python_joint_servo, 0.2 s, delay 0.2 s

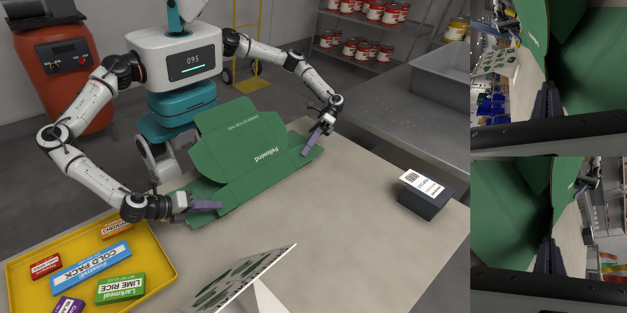R joints 61 59 -78 79 -34 54 -154, 534 -195 45, 20 87 -45, 53 29 80, 2. L joints 58 57 -71 72 -37 63 -155, 540 216 42, 16 -88 -45, -51 32 -80, 2. Torso joints 283. Base. Camera 998 -524 734, -58 49 -65, 64 76 1
right.servo_j([1.063, 1.038, -1.362, 1.380, -0.585, 0.943, -2.691])
right.gripper.move(0.002)
left.servo_j([1.008, 0.994, -1.239, 1.251, -0.654, 1.094, -2.708])
left.gripper.move(0.002)
torso.move(0.283)
base.move(0.000, 0.000, 0.000)

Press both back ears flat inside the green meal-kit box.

right.servo_j([1.077, 1.019, -1.374, 1.349, -0.594, 0.964, -2.658])
right.gripper.move(0.000)
left.servo_j([1.014, 0.985, -1.246, 1.238, -0.653, 1.093, -2.672])
left.gripper.move(0.000)
